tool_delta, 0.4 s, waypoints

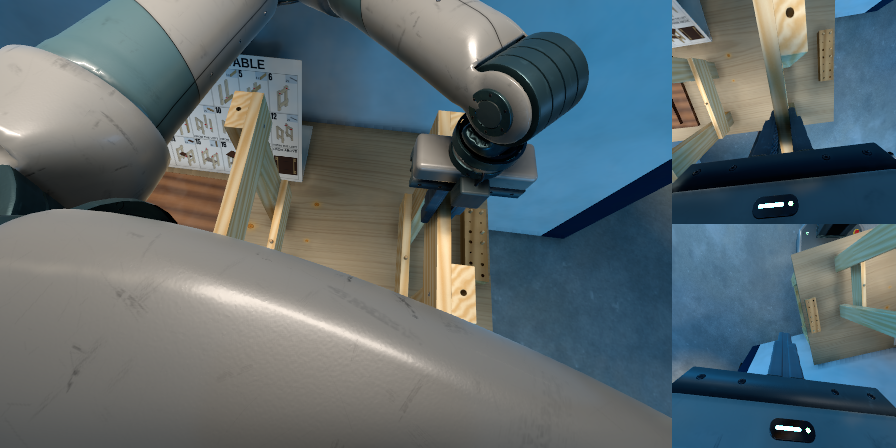R 523 359 174, 0 100 0, -85 0 52, 0. L 154 470 205, 1 100 1, 99 0 -12, 19. Base. Head 22 68. Camera 886, 0 93 37, 100 0 0

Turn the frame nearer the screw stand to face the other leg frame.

R500500500500500500501 L500500501500500500515 B500500500 E500500
